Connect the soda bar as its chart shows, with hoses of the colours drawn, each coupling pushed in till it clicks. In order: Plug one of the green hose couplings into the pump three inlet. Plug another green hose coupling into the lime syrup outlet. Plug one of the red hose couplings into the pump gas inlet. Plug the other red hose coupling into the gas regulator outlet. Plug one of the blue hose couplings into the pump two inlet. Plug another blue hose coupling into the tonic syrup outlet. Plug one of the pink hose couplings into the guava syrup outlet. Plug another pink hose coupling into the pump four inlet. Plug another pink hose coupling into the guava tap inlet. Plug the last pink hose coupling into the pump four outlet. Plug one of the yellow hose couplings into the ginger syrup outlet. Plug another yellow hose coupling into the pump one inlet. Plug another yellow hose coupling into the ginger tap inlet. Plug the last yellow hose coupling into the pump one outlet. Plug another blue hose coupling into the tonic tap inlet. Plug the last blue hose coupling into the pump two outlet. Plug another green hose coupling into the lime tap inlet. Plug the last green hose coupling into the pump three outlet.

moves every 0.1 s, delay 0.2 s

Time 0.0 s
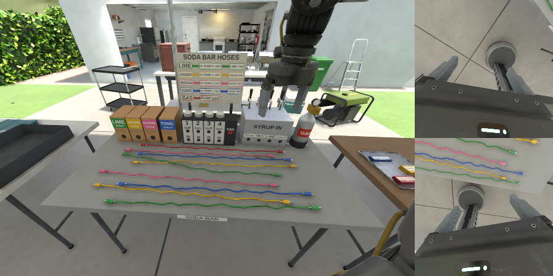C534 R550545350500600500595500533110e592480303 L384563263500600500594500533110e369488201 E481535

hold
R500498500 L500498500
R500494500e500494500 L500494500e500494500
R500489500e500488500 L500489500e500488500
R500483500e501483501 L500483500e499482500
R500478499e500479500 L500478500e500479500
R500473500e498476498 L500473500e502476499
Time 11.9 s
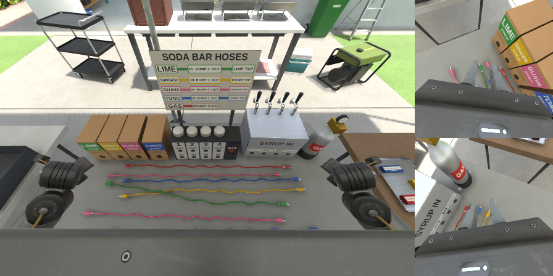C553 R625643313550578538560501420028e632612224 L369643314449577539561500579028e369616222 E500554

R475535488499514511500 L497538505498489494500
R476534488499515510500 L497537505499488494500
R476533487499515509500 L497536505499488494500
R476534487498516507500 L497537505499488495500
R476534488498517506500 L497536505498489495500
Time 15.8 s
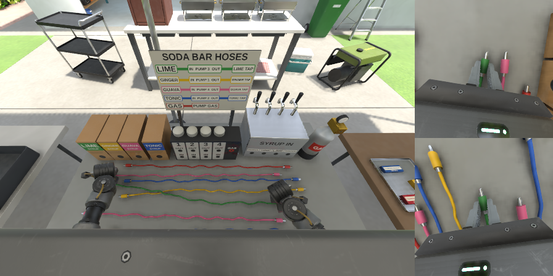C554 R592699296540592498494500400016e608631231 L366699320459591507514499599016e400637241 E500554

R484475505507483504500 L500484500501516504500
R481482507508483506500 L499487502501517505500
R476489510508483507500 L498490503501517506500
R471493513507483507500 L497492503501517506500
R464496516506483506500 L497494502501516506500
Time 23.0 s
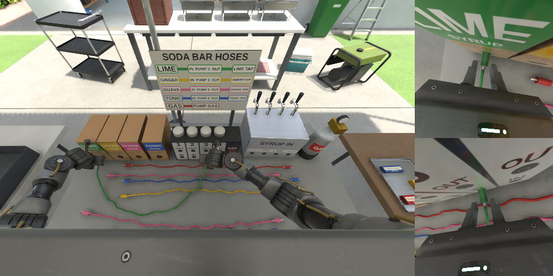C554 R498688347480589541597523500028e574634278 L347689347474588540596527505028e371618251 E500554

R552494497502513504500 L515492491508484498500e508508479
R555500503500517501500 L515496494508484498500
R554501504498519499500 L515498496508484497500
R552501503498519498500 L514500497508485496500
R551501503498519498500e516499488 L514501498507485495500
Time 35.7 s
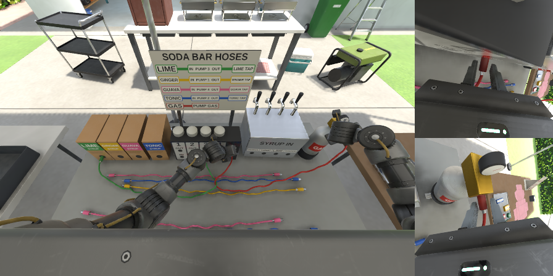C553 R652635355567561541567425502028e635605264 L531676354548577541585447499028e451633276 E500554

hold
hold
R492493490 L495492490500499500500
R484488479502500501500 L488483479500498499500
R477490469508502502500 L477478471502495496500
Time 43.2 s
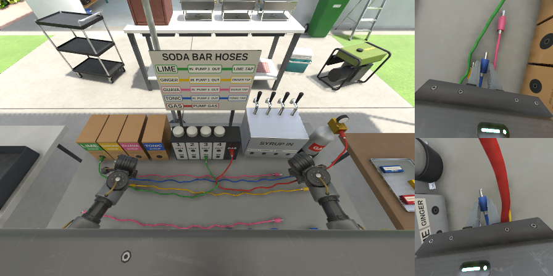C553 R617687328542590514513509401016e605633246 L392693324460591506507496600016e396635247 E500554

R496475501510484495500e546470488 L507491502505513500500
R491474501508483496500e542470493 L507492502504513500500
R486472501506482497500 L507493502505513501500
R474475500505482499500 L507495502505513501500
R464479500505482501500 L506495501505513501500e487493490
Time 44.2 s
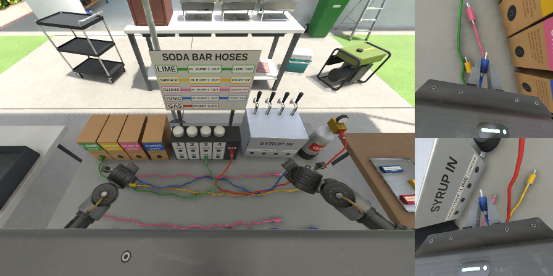C553 R592666328522580556565531431016e633613240 L399686326468587538551482584016e385629236 E500554

R439502503502484508500e482516509 L511498503503513500500e491493498
R440502503502485508500e479518510 L513499503502514500500e494496498
R441502503501485508500 L513498504501514500500
R441502503501486508500 L514499503501514500500
R442502503501486507500 L514499504501513500500
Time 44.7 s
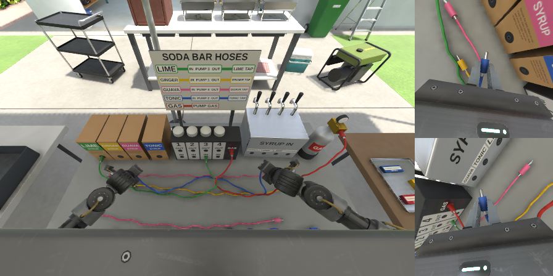C553 R562667330495579561577542452016e626619246 L405685328478584549570478568016e379626234 E500554

R441502503502486507500 L514499503501513500500
R442503503502487507500e473514515 L515499504501514499500
R442504503501487506500 L516499504501514499500
R443507503500487504500 L516499504500514499500
R444510503500487502500 L516499504500514498500
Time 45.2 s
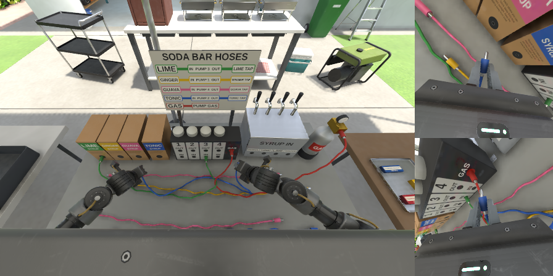C553 R528668332468575558581554475016e609630255 L413684330492583555585477547016e378625235 E500554

R444513502500487501500 L516498504500513498500
R446516502500488500500e465508521 L517499504500513498500
R446518503500488500500 L519500505499514498500
R448519503499489499500 L521502509496513497500
R449519504498491498500 L522505512494511497500
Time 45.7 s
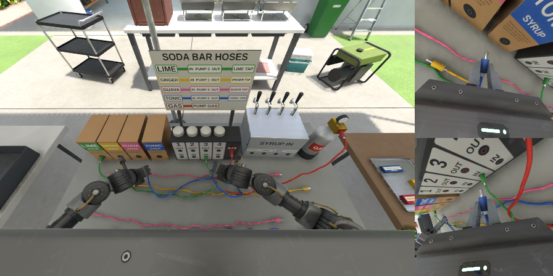C553 R500675333455574550583555494016e590635265 L422683333508583555593475525016e377624239 E500554

R452523508498495493500 L519510517493511498500
R459526514498498489500e449496527 L515514519494512498500
R473527518498499489500e459492527 L508515518497512498500
R487525521499498493500 L503514515499509499500
R496520518500499496500 L501511512500505500500
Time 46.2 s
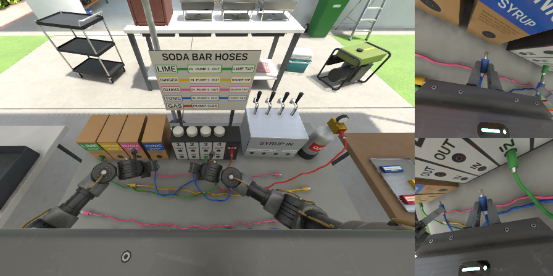C554 R477688338461581543590544500016e566635276 L430689340522587544596472508016e382626255 E500554

R500513512 L501508508500502500500
R501506506500500500500 L501504504
hold
hold
hold
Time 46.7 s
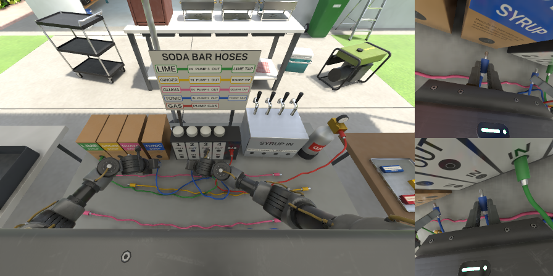C553 R476694344463583542591541501016e561633281 L430693344524587542596472503016e383626258 E500554

R504500505499500500500 L498500505
R507501510498499500500 L495501510500499501500
R505501513 L496501513
R502501512 L498500512
R500500510 L500500510
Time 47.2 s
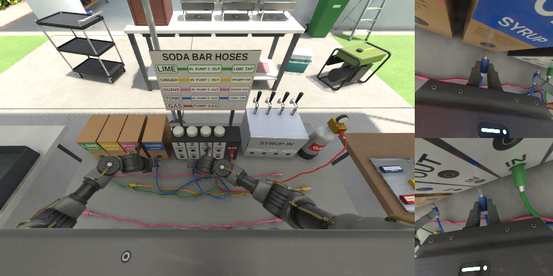C553 R478694347463583541591541501016e561632282 L429693347523587543596472504016e383626260 E500554

R500499510 L500500510
R500499515501501501500 L499500515501500500500
R502500520501502501500 L499500521501499500500
R501500521 L499500521
R501500518502502500500 L498500519502498500500
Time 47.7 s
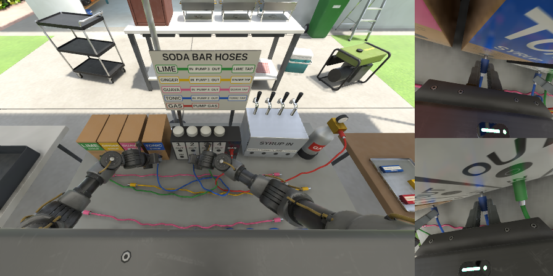C553 R478695353462583541591541501016e558631286 L429693353524587542596473503016e385625266 E500554

R501500517
R502499513 L499500513
R502499513
hold
hold
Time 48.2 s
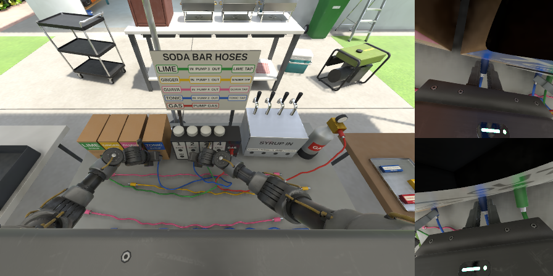C553 R478695356462583540591541501016e557629289 L429693356523588542596473504016e387625270 E500554

R500499508501501500500 L499499508
R500499503 L499499503502499500500
R500499500501500500500 L499499499501500500500
R500499497 L500500497
R500499498
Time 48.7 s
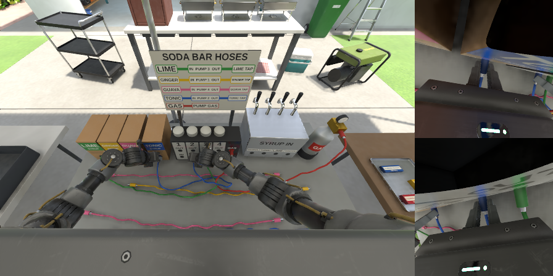C553 R478695354463584540591541501016e557630286 L429693354523588542596473504016e387625267 E500554

R500499499500500500512 L500500499500500500512
hold
hold
L500499499
hold
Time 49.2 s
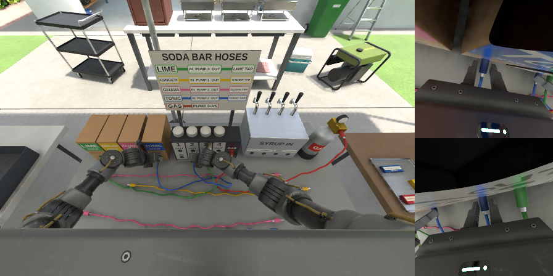C553 R478694354462583540591541501028e557630286 L428693353523588542596473504028e386625266 E500554

hold
hold
R504491490500501500500e512503495 L498492491e491496494
R510481479501501501500 L495483481501499500500
R519473471502503504500 L488476472503494503500
R528468470504506507500 L481474470505490506500
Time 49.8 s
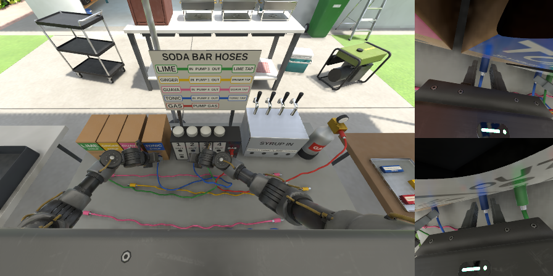C554 R478693352463583540591541501028e559630285 L428692352523588542596473504028e385625265 E500554

R540468476505508509500 L472479475507487508500
R547472486505510508500e553503471 L467488484507487507500
R553476495503514505500e547499476 L467496492504485505500
R555478498501517502500e539497479 L470501497501483504500
R557480499499518500500e533496480 L473502498500482502500
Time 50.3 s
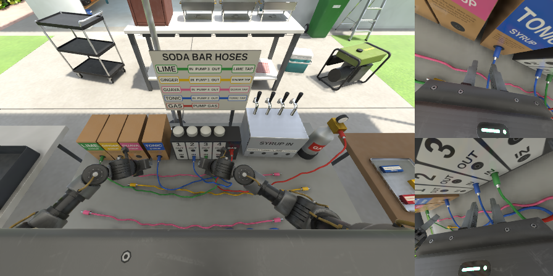C553 R494678341459576550586551494028e581635271 L417682340507585552597481518028e375622249 E500554

R558481499498519500500e530495481 L474501497500482502500
R557485498498520499500 L475500498500482501500
R557491498496521497500 L476501498499482501500
R554498499495520497500 L477501498499482501500
R550503499494520497500 L477502498499482501500
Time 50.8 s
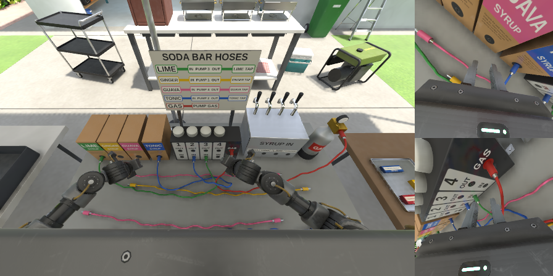C553 R525668339478577560578551464028e600633259 L402682338486585552586484549028e375623243 E500554

R547508499493519497500 L476501498499482500500
R544510499492519497500 L477501498499482500500
R542513498492519496500 L478501498499483500500e507505504
R541514498492519496500 L478501498498482500500e508505505
R541515500492519496500 L478500499498482500500e511507505
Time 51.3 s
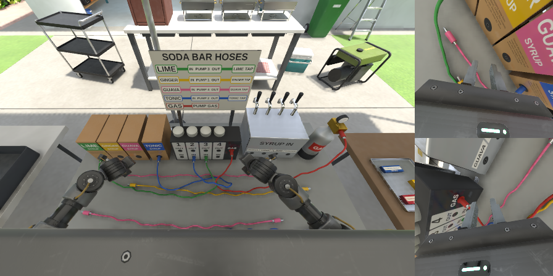C553 R547670338499584555565542437028e599635250 L391683337472585544568485572028e379626242 E500554

R540516499491519496500 L479501498497482500500
R540515498491518495500 L481502497497483499500
R538514497491518495500 L482502497496483499500
R536513498491518495500 L482503497495483499500
R533513498490517495500 L482505497495483499500
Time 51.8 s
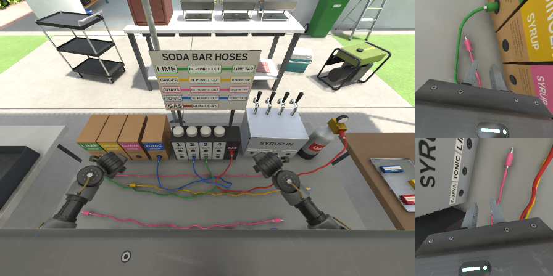C553 R570679337522590536540525412028e597636251 L379684336461588528540489591028e387631246 E500554

R531514497490516495500 L482507496495483499500
R530513497490516495500 L481507495495483499500
R528514496491515496500 L482508495496485500500
R525514496493512497500 L484509495497488501500
R521512496495509498500 L487508496498492501500
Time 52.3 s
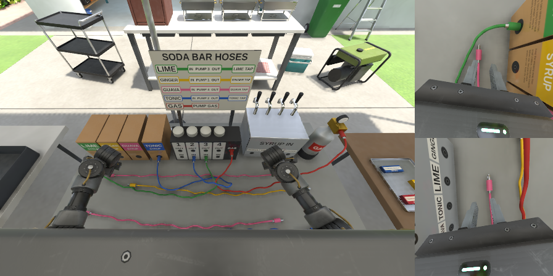C554 R585685336536592514516509402028e596635256 L371686334458590509513496599028e392632252 E500554

R515508497497506498500 L490505496498494501500
R508505498
R503502499 L498500499500499500500
hold
hold
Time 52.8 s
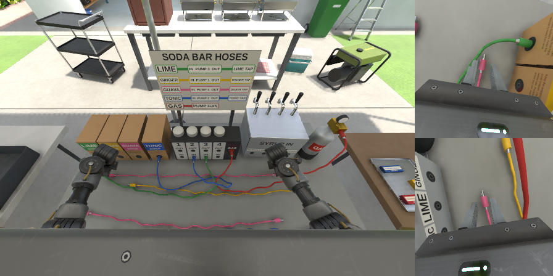C553 R595691334541591501502500400028e595635260 L365690332456590499499500600028e391631256 E500554

hold
R501509501500498499500 L501510501500500498500
R502518501500497498500 L502520501500500497500
R501523501 L502524501500500497500
R500522501 L501522501
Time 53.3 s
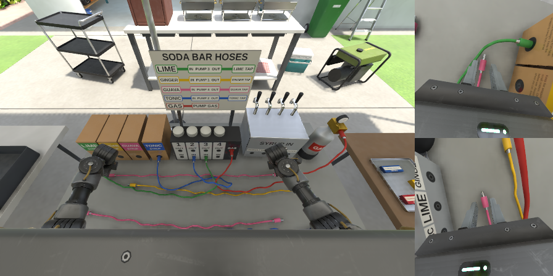C553 R595692335541591501503500400028e596635260 L365691332457590500499500600028e391631256 E500554

R500517500 L500517500
R500513499 L500513499
R500508499 L500508499
R499504500 L501505500
hold
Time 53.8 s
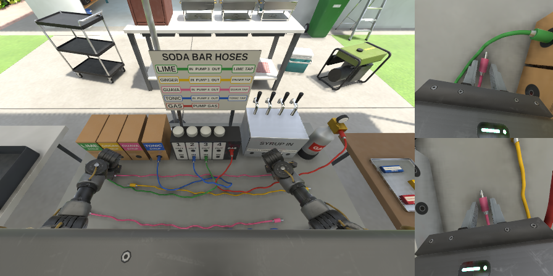C554 R595702334543590502504500400028e595635261 L365701332459591499499500600028e392631258 E500554

hold
hold
R500501500500499500472 L500500499500500500472
hold
R500501500500500500500
hold
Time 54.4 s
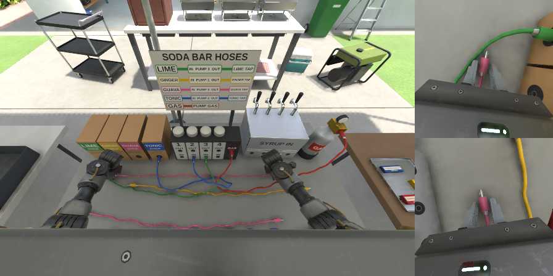C553 R595703335543590502505500400028e595635262 L365702332459591500499500600025e392631258 E500554

L500500501
hold
hold
hold
R499486500 L503488501
R497472500501498500500 L506477501500501500500
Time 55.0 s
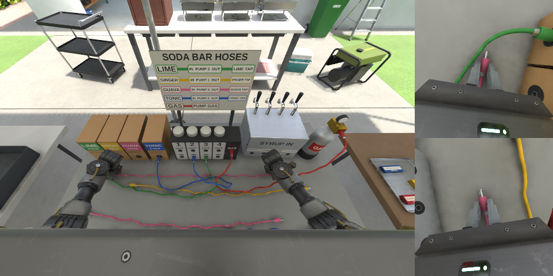C553 R595703335543590502505500400016e595635262 L365702332459591500499500600016e392631258 E500554

R496462500505492501500 L507475500501507501500
R496461499508486501500 L506479499503513501500
R496464499510484500500 L506483499504517502500
R496468500511483499500 L506487499504518502500e488496482
R494473501511483499500 L507490500503517502500
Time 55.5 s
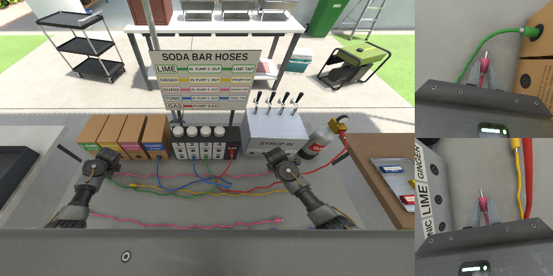C554 R593687335540590515518508402016e602633254 L368693332458591507511497599016e390632251 E500554

R492476501511483500500 L507491502503517502500
R486475501509482500500 L508493502503517503500
R479474500507481499500 L508494500502518503500
R470478500504481499500e506497497 L508494500502518503500
R464484500503481500500 L509496501502517502500
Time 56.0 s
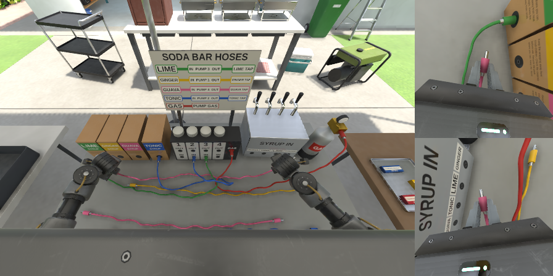C554 R588673335532585542547525415016e616627248 L371688333459588525541493591016e382628244 E500554

R457491500501480501500 L509496502502517502500
R452496500500480501500 L509497501502517502500e478483495
R448499500500480502500 L510497500501518503500e478481497
R447499501501480501500 L511498500500518502500e482484498
R447501500501480501500 L514498500500517501500
